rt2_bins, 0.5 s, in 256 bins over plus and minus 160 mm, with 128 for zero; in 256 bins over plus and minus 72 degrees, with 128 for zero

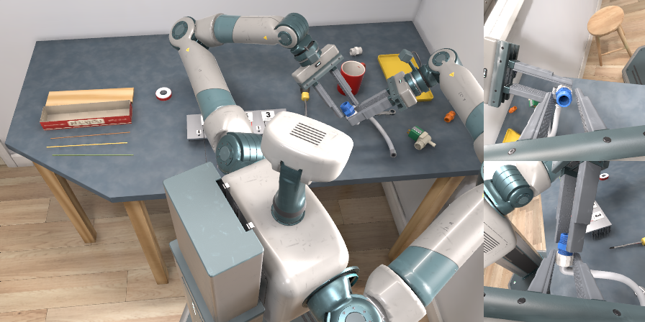R 416 229 956, -72 29 -63, 59 73 -34, 32. L 401 252 979, 37 -63 -69, -90 -6 -43, 42. Base. Camera -238 -345 1833, 28 53 -80, 89 -46 0

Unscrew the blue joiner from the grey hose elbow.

0 128 128 128 128 128 128 255 128 128 128 141 110 106 171 128 128 128
